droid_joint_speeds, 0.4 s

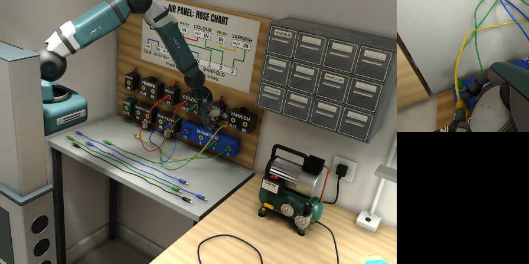R joints 32 47 99 2 -146, 587 -365 211, 54 -73 -42, 3 51 -86, 2, tips 18 34 106, 19 58 109, 7 44 65. Torso joints 770. Camera -746 -1068 897, 77 47 -43, 56 -82 10

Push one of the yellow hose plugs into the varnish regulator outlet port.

[-0.05, 0.09, -0.20, 0.13, -0.04, 1.00, 0.000, -0.003, 0.000, -0.002, 0.002, 0.000, 0.000, 0.000, 0.003, 0.000]
